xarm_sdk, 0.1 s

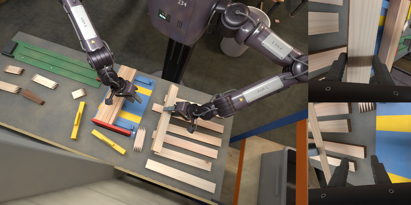R 454 42 159, -18 52 -83, 26 -79 -55, 38. L 396 204 131, 22 -68 -70, 21 -66 72, 46. Base. Camera 699 261 933, -35 -17 -92, -57 82 6
right.set_servo_cartesian([453.6, 42.2, 158.9, -146.6, 0.2, 18.2])
right.set_gripper_position(297)
left.set_servo_cartesian([395.9, 203.9, 130.6, 134.3, 0.2, 17.7])
left.set_gripper_position(355)
base.move(0.0, 0.0, 0.0)

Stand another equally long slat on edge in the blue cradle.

right.set_servo_cartesian([452.9, 60.6, 159.3, -140.0, -0.2, 18.2])
left.set_servo_cartesian([397.1, 149.6, 131.7, 127.3, -0.3, 18.2])
left.set_gripper_position(280)
base.move(-0.1, 0.0, 0.0)
